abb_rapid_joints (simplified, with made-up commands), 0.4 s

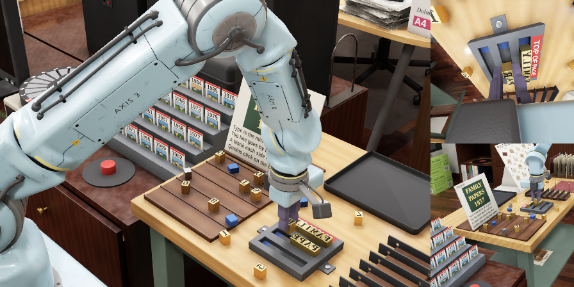R joints 37 48 25 110 -47 36 -85, 522 -158 50, 0 0 -100, 100 -1 0, 16. Torso joints 504. Base. Camera -194 -706 769, 60 61 -53, 71 -70 -1
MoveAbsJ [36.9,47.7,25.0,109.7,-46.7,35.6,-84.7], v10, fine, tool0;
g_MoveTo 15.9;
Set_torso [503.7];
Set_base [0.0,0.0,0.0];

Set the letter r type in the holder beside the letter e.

MoveAbsJ [35.9,49.0,23.5,109.9,-47.5,33.3,-83.0], v40, fine, tool0;
g_MoveTo 10.3;
Set_base [0.1,0.1,0.0];
